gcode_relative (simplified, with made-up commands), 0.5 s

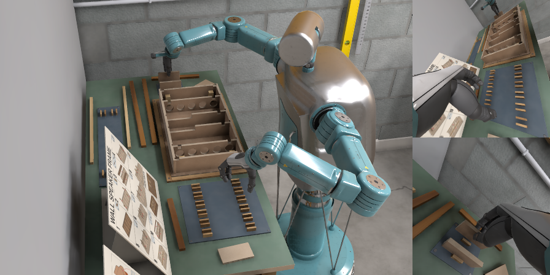R 524 -532 69, 0 -1 -100, -1 -100 1, 3, tips 16 39 124, 23 56 125, 5 57 125. L 420 330 173, 0 0 -100, -64 77 0, 66, tips 15 -7 125, 21 -87 126, 4 -87 125. Base. Camera 732 1405 1197, -15 -78 -61, -98 19 1

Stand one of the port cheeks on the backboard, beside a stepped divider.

T1 G91 G1 X-2.4 Y73.5 Z69.6 A1.7 B-2.1 C0.5 S0.0
T2 G91 G1 X-0.3 Y-0.1 Z-0.2 A0.0 B0.0 C0.0 S65.8
